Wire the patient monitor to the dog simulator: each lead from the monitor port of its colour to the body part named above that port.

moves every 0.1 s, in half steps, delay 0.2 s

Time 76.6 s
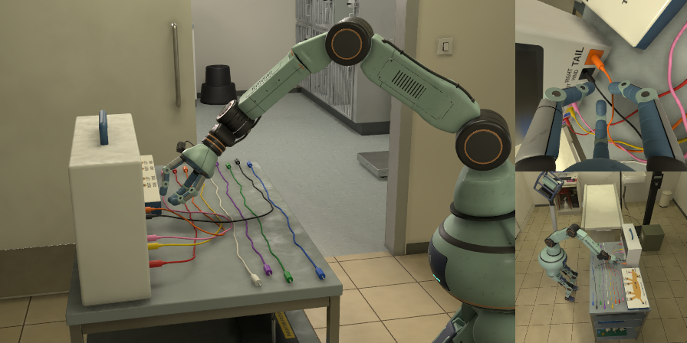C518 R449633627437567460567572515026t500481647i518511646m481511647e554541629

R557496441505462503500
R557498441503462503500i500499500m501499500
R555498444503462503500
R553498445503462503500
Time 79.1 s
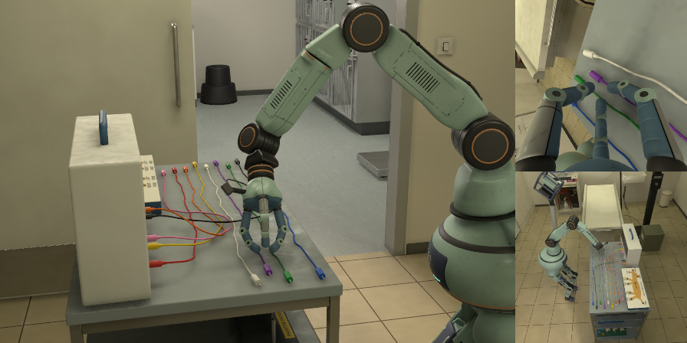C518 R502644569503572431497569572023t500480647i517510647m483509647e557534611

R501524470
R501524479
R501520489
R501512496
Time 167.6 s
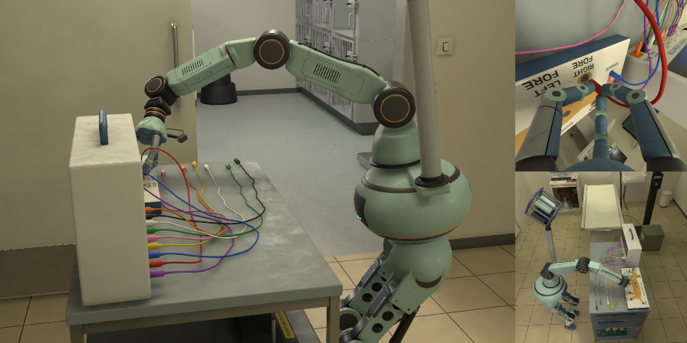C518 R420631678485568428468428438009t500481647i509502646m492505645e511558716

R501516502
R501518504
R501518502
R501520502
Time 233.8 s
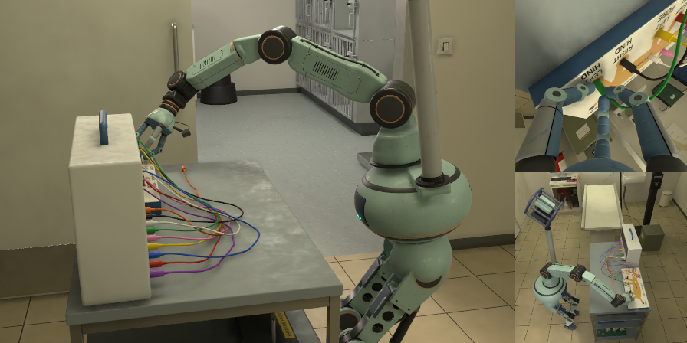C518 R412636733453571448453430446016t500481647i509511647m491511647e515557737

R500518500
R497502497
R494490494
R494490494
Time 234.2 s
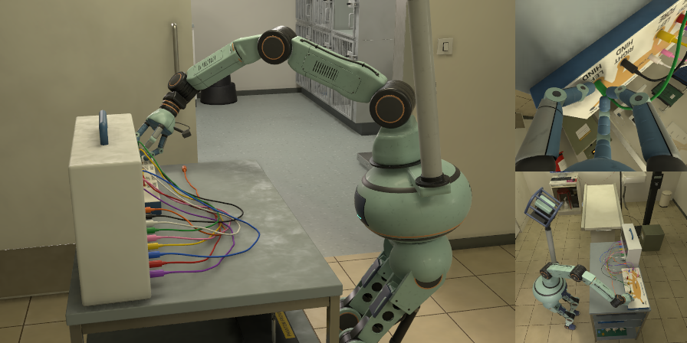C518 R412636733453571448453430447016t500481647i509512647m491512647e516557737

Ri492497496m507498497
Ri492501497m509500497
R500498500m511500497
Rm512499496
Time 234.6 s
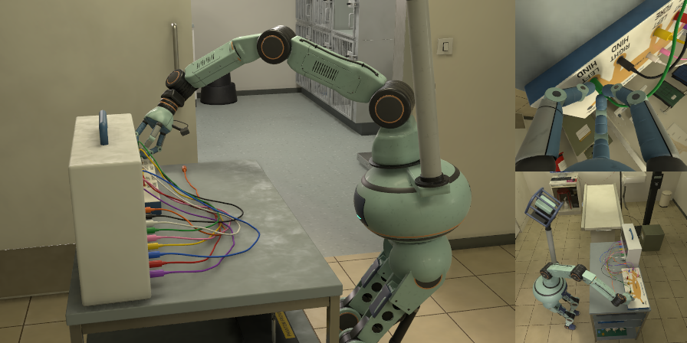C518 R411634732454572448452431446010t500481647i509505647m491505646e516557736

Rm511499496
hold
hold
R509484508502500499500i509504499m489505499
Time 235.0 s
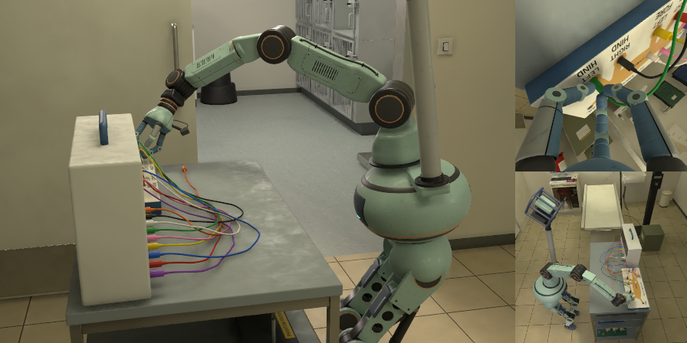C518 R411634732454572448452431446010t500481647i510506647m493505647e516557736

R516468516506498498500i510505499m487506499
R525456519515492495500i512505500m485506500
R531454517525488492500i505502501m494503501
R538456513531484492500i500500501m500500501
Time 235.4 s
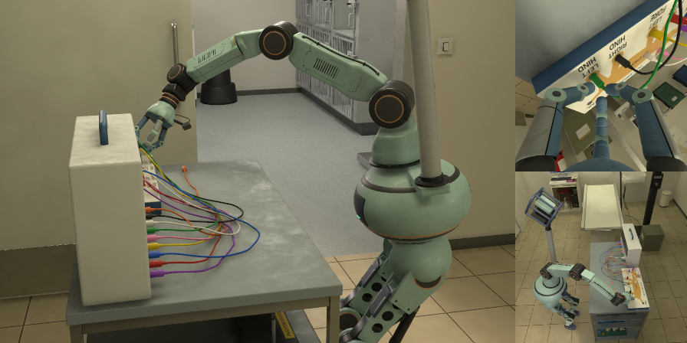C518 R414628735456576451453435441023t500481647i517510646m483510646e518552736

R547462508535484491500
R551470502534484489500
R552474498532484489500
R552476498532484489500
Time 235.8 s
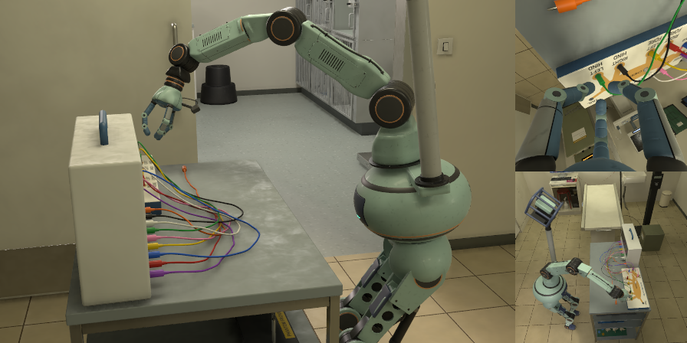C518 R424620737466588467457454422024t500481647i518510647m482510647e524541731

R553476495534484489500
R551478496535484491500
R549478496535484491500
R549478496532484489500
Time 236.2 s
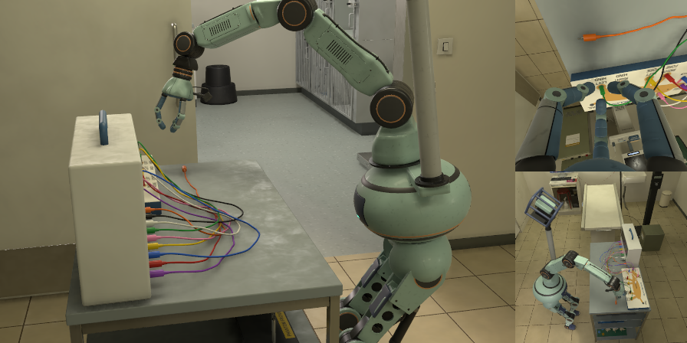C518 R436615737475596487464478409023t500481647i517510647m483510647e532530724

R551480494532484489500
R552486491532484489500
R551494488534484489500
R536514480534484489500
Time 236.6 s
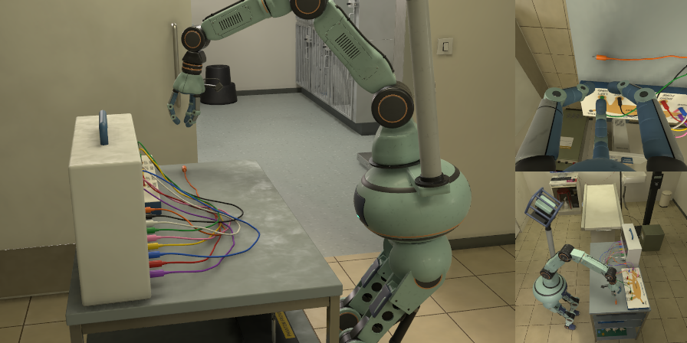C518 R447611737482598508475504403023t500481647i517510647m483510647e539522717

R519532475533486491500
R501544472533486491500
R489550472532484489500
R482550472532484489500
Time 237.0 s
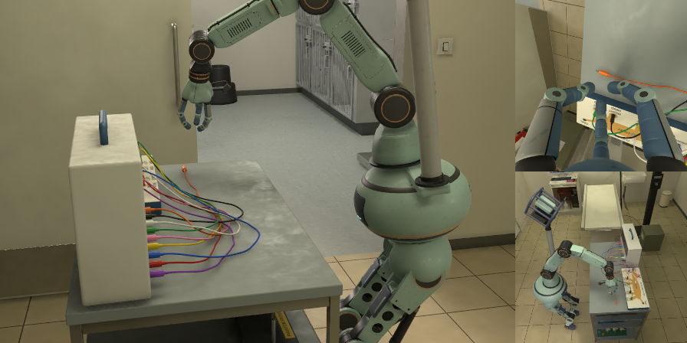C518 R452618732487593534489533406023t500481647i517510647m483510647e539522711

R479552473533484491500
R480554477533484491500
R481558481533484491500
R485558486531486492500
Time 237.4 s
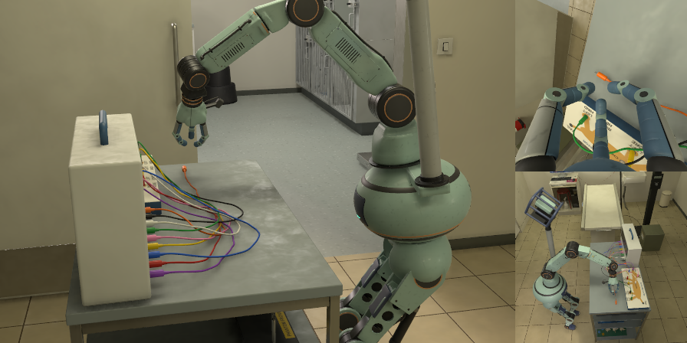C518 R448628727489585552502553415023t500481647i517510647m483510647e529531703

R489560493529486493500
R494552500522490495500
R497540505510494499500
R499522504
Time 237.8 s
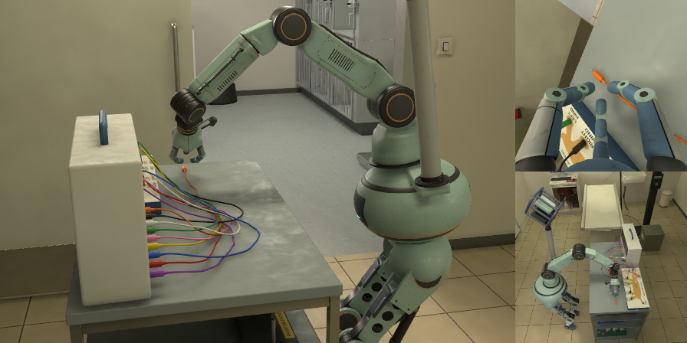C518 R445640726488573567513568428023t500481647i517510647m483510647e521542697

hold
R500500500500500500500
hold
hold
R494508515500504500500
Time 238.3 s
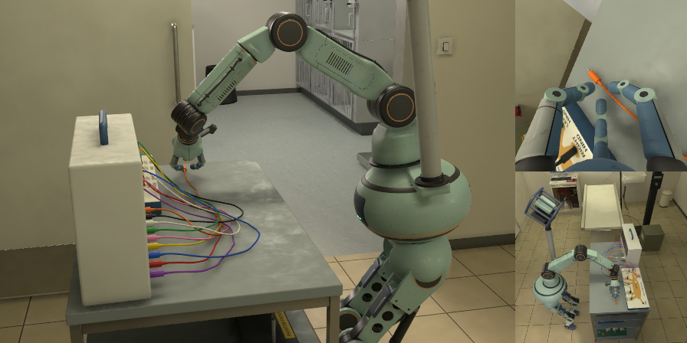C518 R445642727487572568513569429023t500481647i517510647m483510647e520544697

R488516529500506500500
R488522533500506500500
R488522529500504500500
R494522521
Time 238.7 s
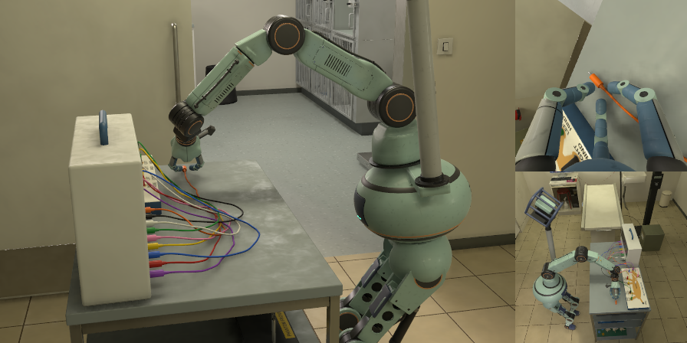C518 R443645732490572569511569429023t500481647i517510647m483510647e517547699

R496518512
R499512504
hold
R501508502500502500500i500504501m499503501
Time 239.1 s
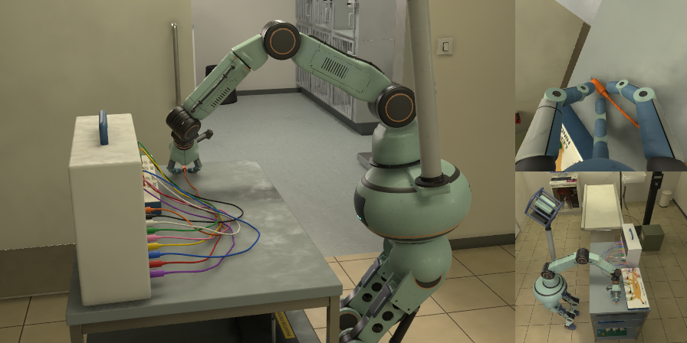C518 R442648734490572569510569429020t500481647i516507646m484507646e516550701

Ri501504501m499504501
R501506502i501505501m499505501
Ri489497500m511497500
Ri483494495m517494495
Rm515494495
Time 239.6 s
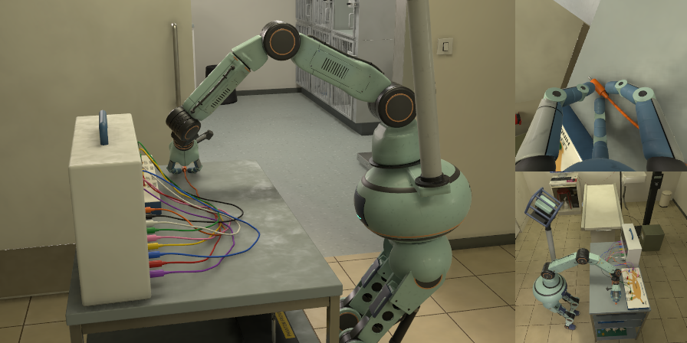C518 R442649735490572569509570429020t500481647i516507646m484507645e515550701

Ri491499497m508498497
Ri492501497m507501498
hold
hold
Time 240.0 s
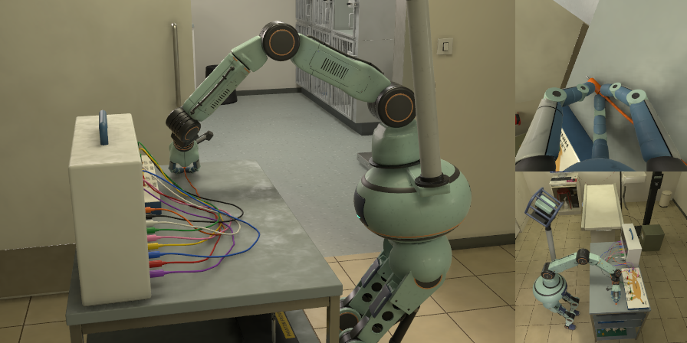C518 R442649735491572569510569429009t500481647i509503645m491503645e515550701

hold
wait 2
R499484498499502503500
R501468496497504503500
R502456493492510509500
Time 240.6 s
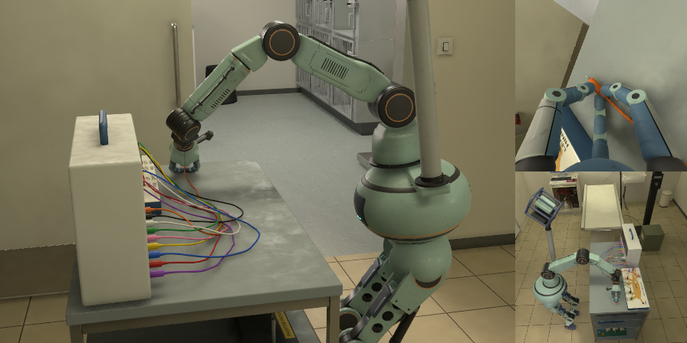C518 R443649735491572569509569429010t500481647i509503646m491503646e516549701

R500456494490516514500
R499472496492510509500
R499490498497504503500
hold
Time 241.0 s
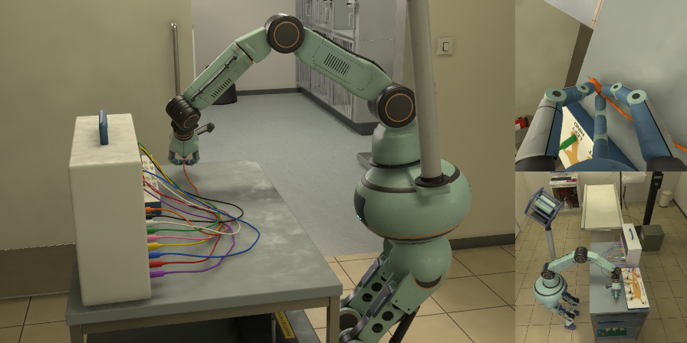C518 R443640733490575565498566425010t500481647i509504646m491504646e519544701

hold
R497492503497504505500
R493482504492510509500
R489472506488516514500
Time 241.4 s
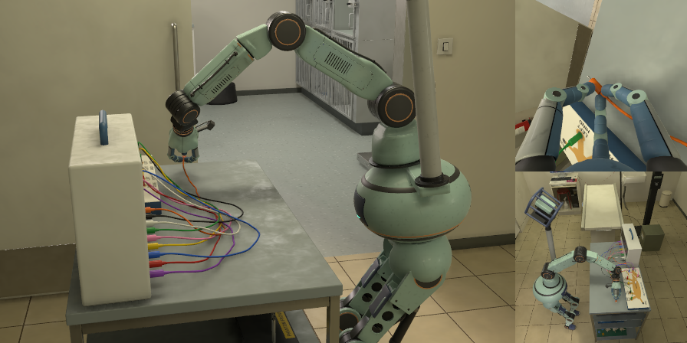C518 R442639733490576565496565424010t500481647i509504646m491504646e520543702

R486466509485520518500
R484462509483522520500
R484460508483522520500
R484462508484524522500
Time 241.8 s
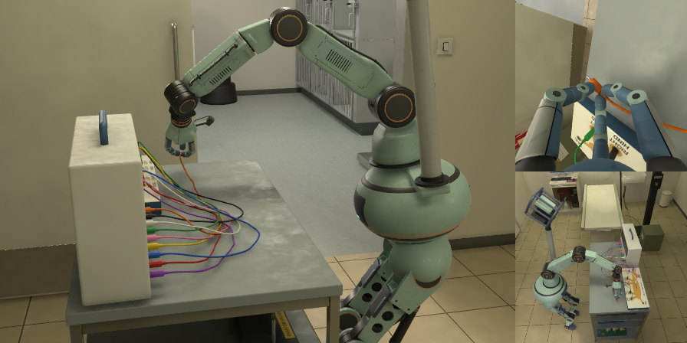C518 R440633734489580559480556420010t500481647i509504646m491504646e522540705

R479462507484524522500
R479466507483524520500
R477468507482524521500
R475470506482524523500
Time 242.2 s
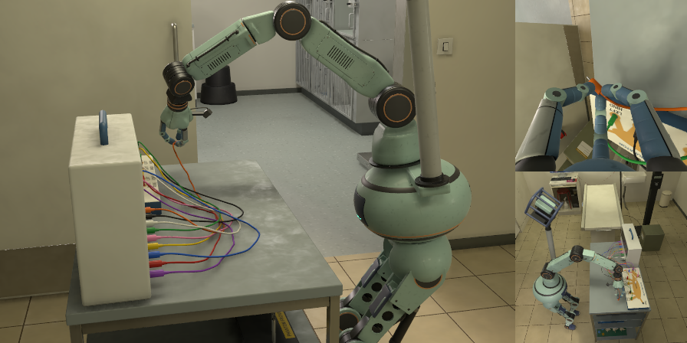C518 R436625736486585551457541419010t500481647i509504646m491504646e524537708

R473472507484522522500
R470476506482524523500
R468480504482524523500
R468484504484522522500
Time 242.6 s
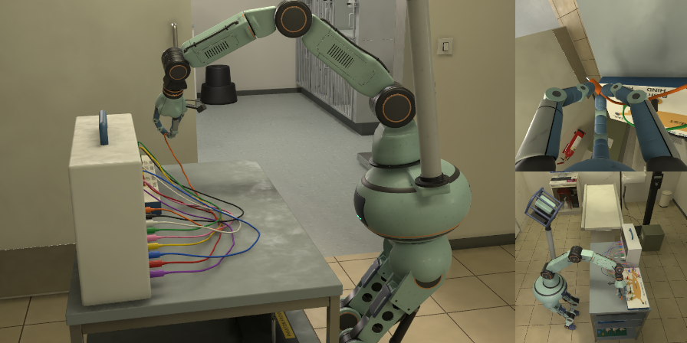C518 R430619737479588542438521425010t500481647i509504646m491505646e525536710

R465486503484524522500
R465490501482524523500
R465494501482522521500
R465496501483522520500
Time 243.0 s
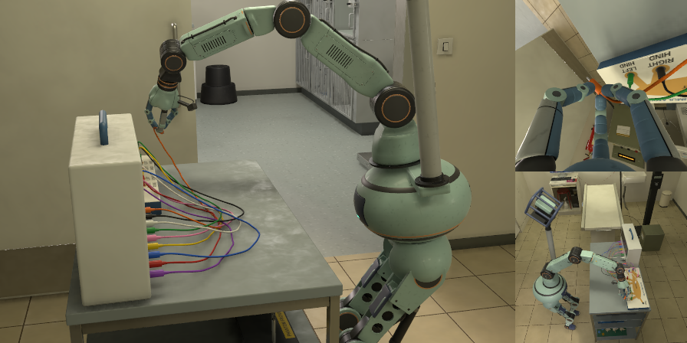C518 R423615737471589535423501436010t500481647i509504646m491505646e524537712

R463498502484524522500
R462502500482524523500
R464504499482524523500
R464506499482524523500
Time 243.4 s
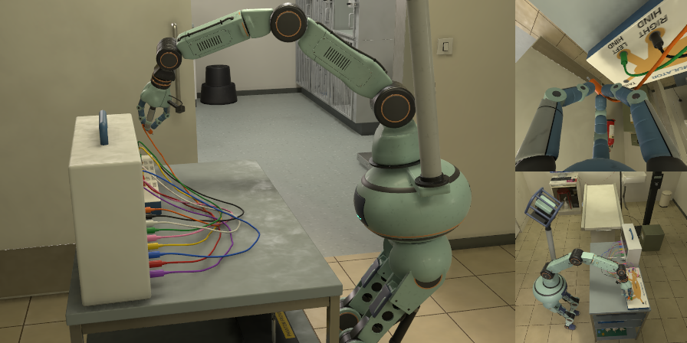C518 R414614738463588530415480452010t500481647i509504646m491505646e521540714

R463506497482524523500
R464508499484524522500
R464508499484524522500
R461506498482522523500
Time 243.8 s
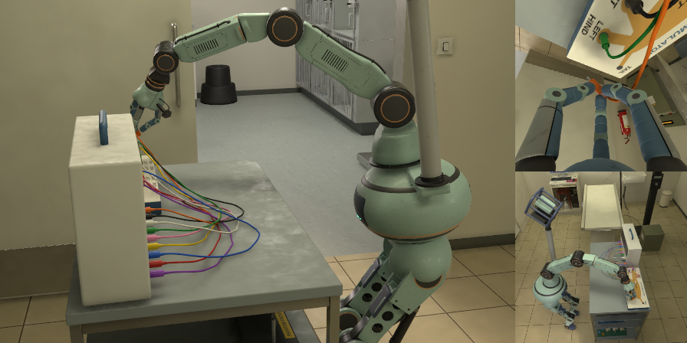C518 R406616737453585526413460472010t500481647i509504646m491505646e519544715

R461510498482522523500
R461510498484524522500
R461510498484524522500
R459512497482524523500
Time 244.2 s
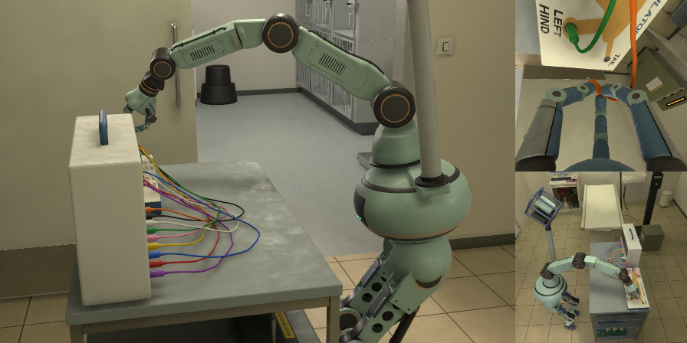C518 R397617737444579524417444493010t500481647i509504646m491505646e516548715

R461516498482524523500
R468522498484522522500
R476530497485520520500
R485534499490514514500
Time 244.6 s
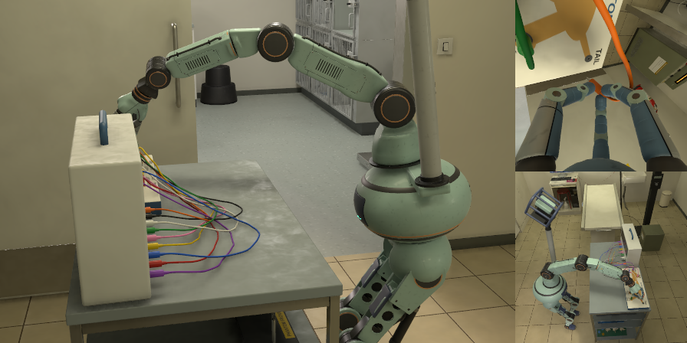C518 R389620736436573525429432516010t500481647i509504646m491505646e512555715

R494532500496506508500
R498518501499502503500
R500506500
R500500500
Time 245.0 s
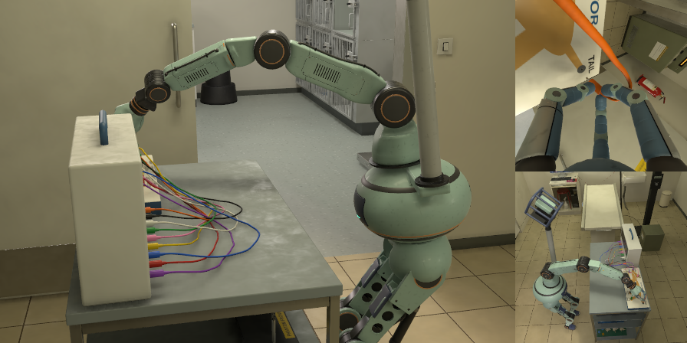C518 R386627736432569527437427526010t500481647i509504646m491505646e511558714

hold
hold
R500504500497504503500
R499510498493508504500
R501512497493508504500
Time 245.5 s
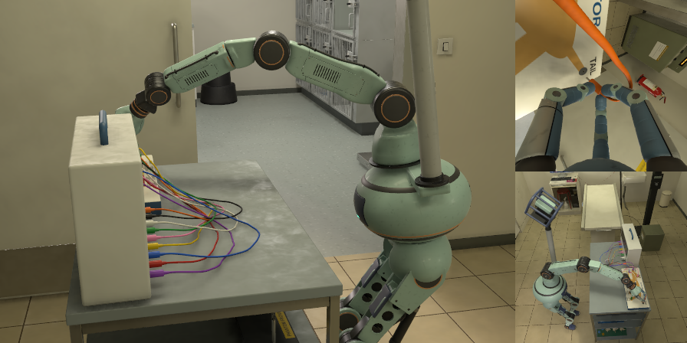C518 R386628736432568527438427528010t500481647i509504646m491505646e511558714

R501510497494508506500
R500510500
R500512500
R500512500
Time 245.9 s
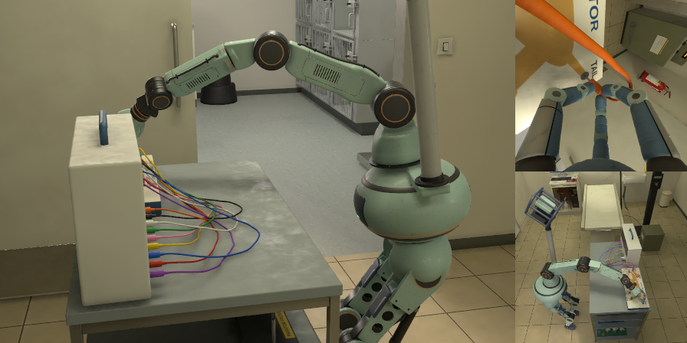C518 R386630736431567527442426534010t500481647i509504646m491505646e511558714

R500512500501500497500
R501512502505494490500
R503514501507488483500
R503518501506490485500
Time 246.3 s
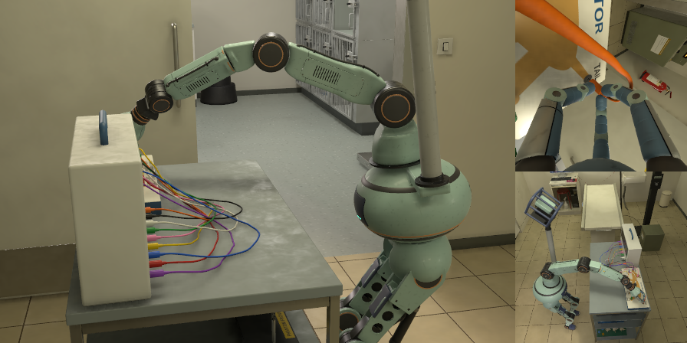C518 R386632736432568527439427531010t500481647i509505646m491506646e510560714

R502520499
R502522499
R502524499i492496496
R503528501m507494496
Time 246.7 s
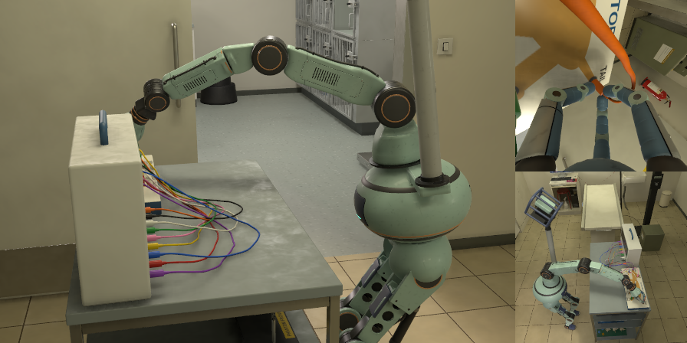C518 R387634735435571526434430527013t500481647i509508646m491509647e509562714

R501526502
R503526501i493494496
R503524501499500496500m507492496
R503524501
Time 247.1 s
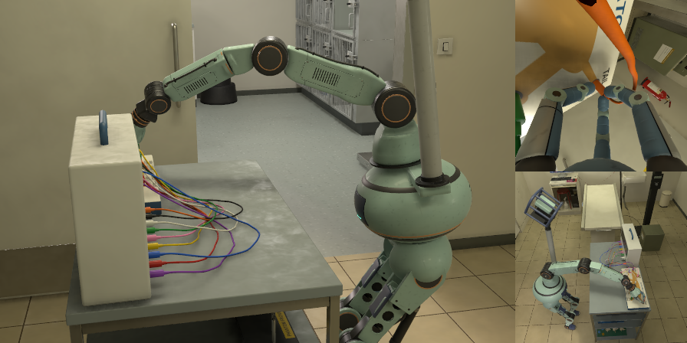C518 R387635735434571526434429527015t500481647i508510646m491510647e509562714

R503520501
R499506503
R493492504
R494492502
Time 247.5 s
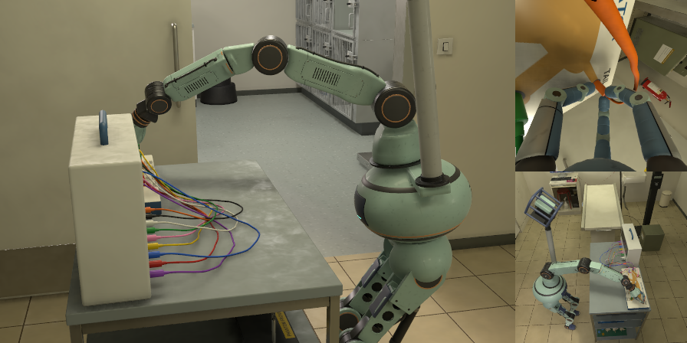C518 R387635735435571526434430527014t500481647i509509646m491510647e509562714

R498496501i492498497m507497497
Ri493500497m508499497
Rm510499496
Rm511498496
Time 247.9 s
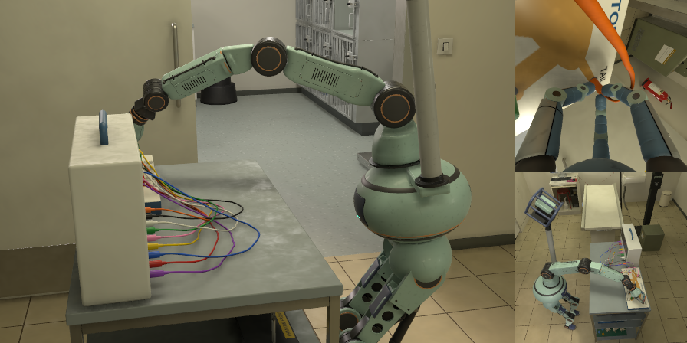C518 R386634736436572526433431527010t500481647i509505646m492505647e509562714

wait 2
R511484496t500492500i515510500m483510499
R523464493t500481500i528518499m469517498
R539438496i533519499m467518499
R552424506i530517498m483509500
R561420524t500495500i515508499m497502501
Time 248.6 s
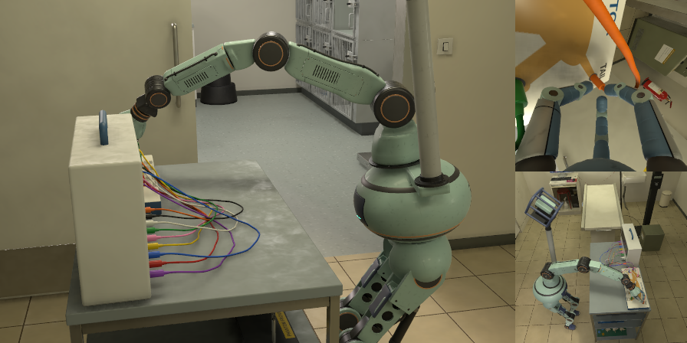C518 R391627735436572526433431527052t500466647i528517646m470517646e513553714

R563426538t500497500i498499501m503498501
R562426547t500499500i491495502
R562426547t500501500i490494502
R559428546
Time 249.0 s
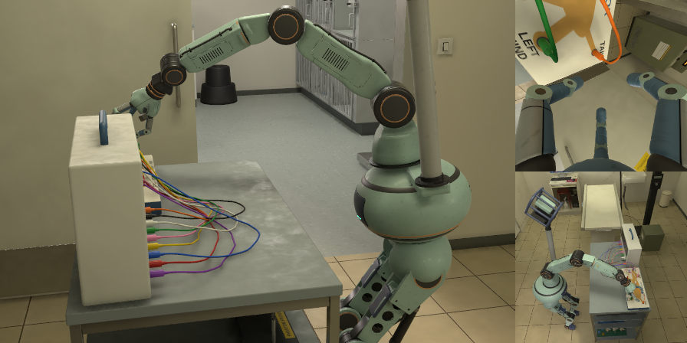C518 R403611741435572526434430527067t500461647i541524645m467519646e526535717

R556432543
R543450534
R526468523
R512484511
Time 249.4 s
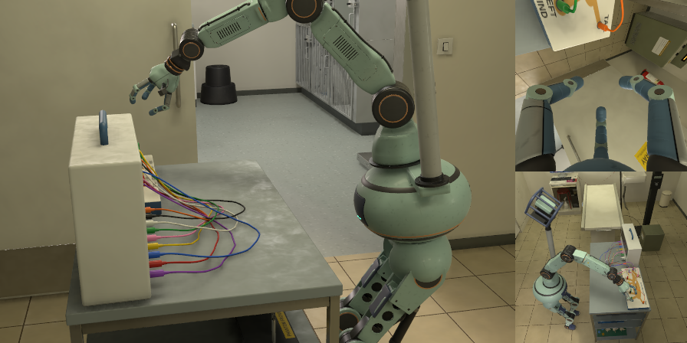C518 R416596750435572526433430527059t500462647i533519647m467519646e538524719

hold
hold
hold
hold
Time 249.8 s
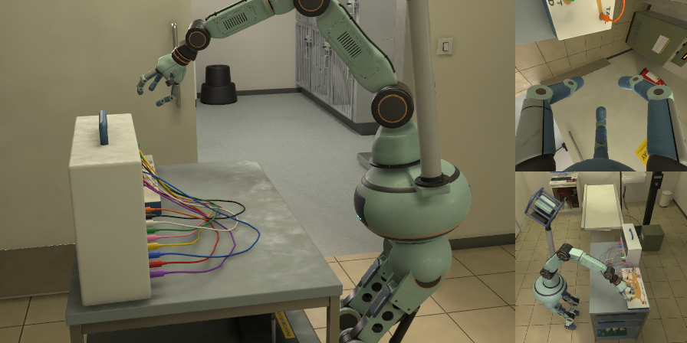C518 R418593752436572526433431527059t500462647i532519647m467519646e539523719

hold
hold
hold
hold
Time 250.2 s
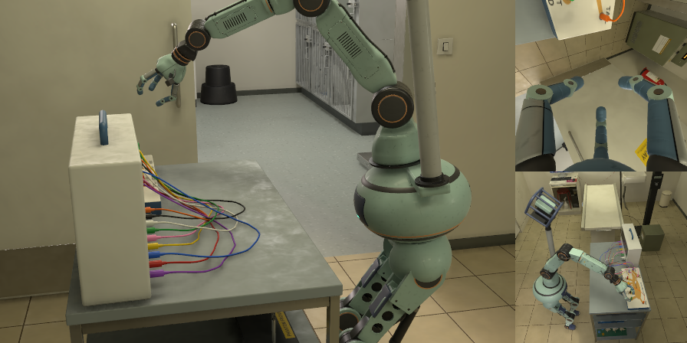C518 R418593752436572526433431527059t500462647i532519647m467519646e539523719

hold
hold
hold
hold
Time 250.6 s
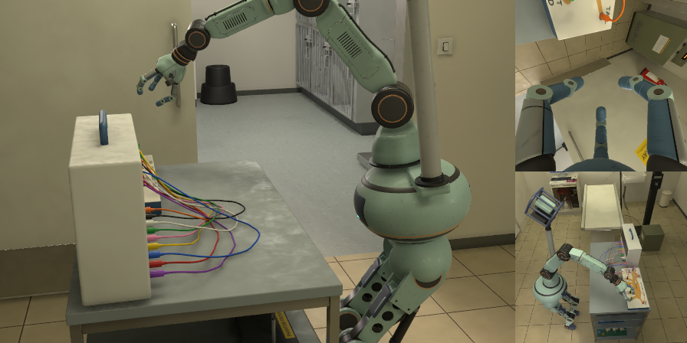C518 R418593752436572526433431527059t500462647i532519647m467519646e539523719

done
